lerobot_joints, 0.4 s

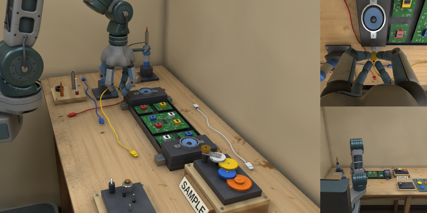R joints 37 -53 7 121 -1 53 149, 487 -16 851, -3 0 -100, -68 -73 2, 20, tips 0 -21 157, 22 0 157, 0 18 156, -18 0 156. Torso joints 495. Base. Camera 236 -1133 1359, 30 84 -45, 94 -33 3
{"j1.pos": 37.0, "j2.pos": -52.5, "j3.pos": 7.2, "j4.pos": 121.3, "j5.pos": -0.6, "j6.pos": 53.4, "j7.pos": 149.0, "grip.pos": 13, "thumb_x.pos": 0.0, "thumb_y.pos": -21.4, "thumb_z.pos": 156.8, "index_x.pos": 22.0, "index_y.pos": 0.0, "index_z.pos": 156.6, "middle_x.pos": 0.0, "middle_y.pos": 18.0, "middle_z.pos": 155.8, "ring_x.pos": -18.0, "ring_y.pos": 0.0, "ring_z.pos": 155.8, "t1.pos": 494.5, "forward.pos": 0.0, "left.pos": 0.0, "turn_left.pos": 0.0}

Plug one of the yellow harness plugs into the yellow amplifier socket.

{"j1.pos": 32.3, "j2.pos": -42.9, "j3.pos": 19.8, "j4.pos": 108.6, "j5.pos": -6.8, "j6.pos": 68.9, "j7.pos": 149.5, "grip.pos": 12, "thumb_x.pos": 0.0, "thumb_y.pos": -20.0, "thumb_z.pos": 156.3, "index_x.pos": 19.0, "index_y.pos": 0.0, "index_z.pos": 155.4, "middle_x.pos": 0.0, "middle_y.pos": 17.7, "middle_z.pos": 155.7, "ring_x.pos": -17.7, "ring_y.pos": 0.0, "ring_z.pos": 155.7, "t1.pos": 494.5, "forward.pos": 0.0, "left.pos": 0.0, "turn_left.pos": 0.0}
